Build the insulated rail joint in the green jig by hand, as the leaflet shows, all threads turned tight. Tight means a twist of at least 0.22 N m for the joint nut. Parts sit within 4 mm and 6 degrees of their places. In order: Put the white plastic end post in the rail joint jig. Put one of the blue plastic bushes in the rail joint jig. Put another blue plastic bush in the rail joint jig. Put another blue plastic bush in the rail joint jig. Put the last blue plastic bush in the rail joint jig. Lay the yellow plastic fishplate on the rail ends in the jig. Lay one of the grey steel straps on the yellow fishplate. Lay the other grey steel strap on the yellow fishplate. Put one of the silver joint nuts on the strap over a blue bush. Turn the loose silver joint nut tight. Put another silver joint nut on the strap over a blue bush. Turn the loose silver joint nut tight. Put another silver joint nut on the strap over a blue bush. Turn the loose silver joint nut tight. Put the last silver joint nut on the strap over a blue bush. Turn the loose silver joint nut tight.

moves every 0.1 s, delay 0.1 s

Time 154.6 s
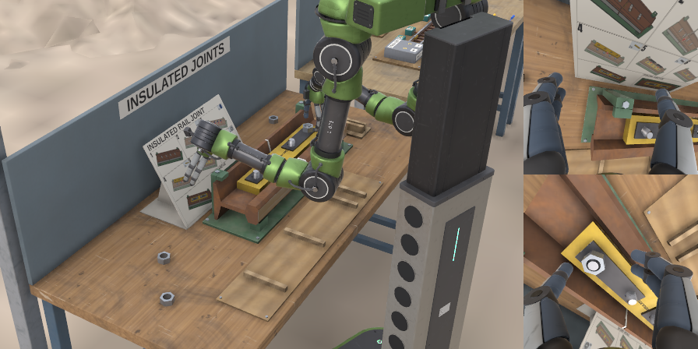C533 R547818832500600500543500410083t500436646i512536647m488536647e618773756 L454806741471588537543477587126t500575645i512426646m488427647e542776673

R487502515500494501500t500508499i500496500m500496500
R492507509t500508498
R498511503t500510499
R501514500501500500500t500512500
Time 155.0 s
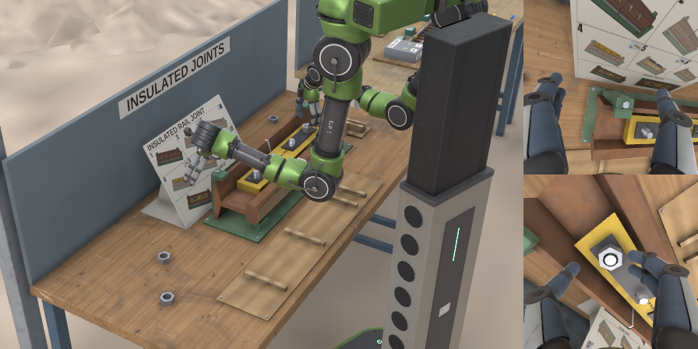C533 R543820837500600500548500412066t500448645i512531647m488532647e614770761 L454806741472588537543477587126t500575645i512426646m488427647e542776673

R502513499t500513500m500499500
R501510499t500513500
R501506499t500509500i500499500m500499500
Rt500513498i500489498m500489498
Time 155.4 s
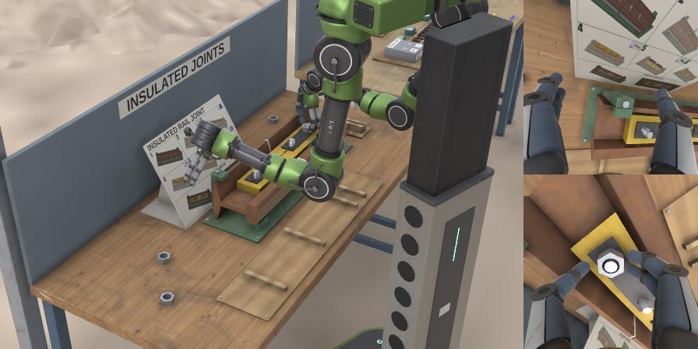C533 R543824837500600500548500412051t500463645i512531647m488531647e614771761 L455806741471588537543477587126t500575645i512426646m488427647e542776673

Rt500502500i500499500m500499500
Rt500508499i500495499m500495499
Rt500518495i500487497m500487497
Rt500533486i500474491m500474491
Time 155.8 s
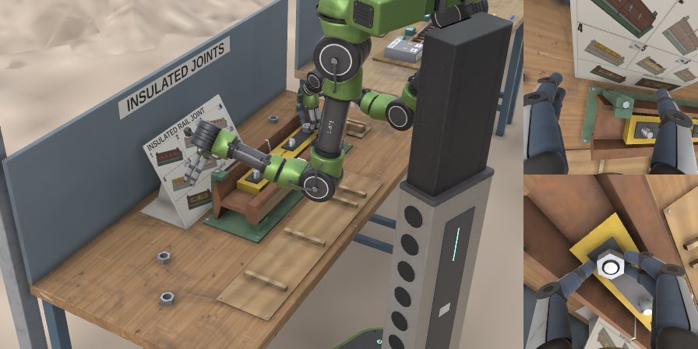C533 R543825837500600500548500412037t500472644i512526646m488525646e614771761 L455806741472588537543477587126t500575645i512426646m488427647e542776673

Rt500538479i500467486m500468486
R500499500i500469486
Rt500537480i500467486m500468486
Ri500468486
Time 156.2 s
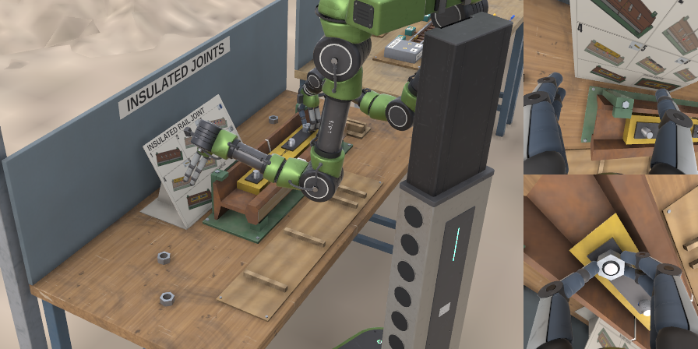C533 R543825837500600500548500412028t500477643i512522645m488522645e614771761 L455806741471588537543477587126t500575645i512426646m488427647e542776673

Rm500467486
hold
hold
R500498499500514501500
R500499499500529501500
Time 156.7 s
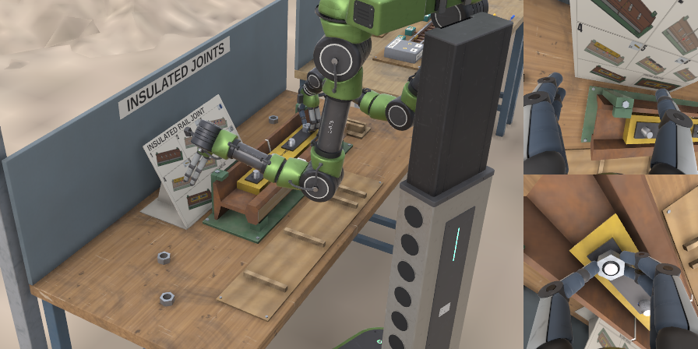C533 R543825837500600500548500412028t500477643i512521645m488522645e614771761 L455806741471588537543477587126t500575645i512426646m488427647e542776673

R500499499501539500500
R500499499501540500500
R500498499501536500500
R500498499501531500500
